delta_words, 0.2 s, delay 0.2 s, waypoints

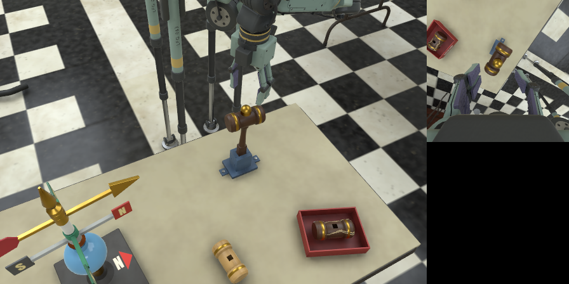R 89 591 640, 0 100 0, -81 0 59, 70. Base. Camera 1657, 1 78 62, 100 -1 0

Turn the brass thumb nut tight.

done
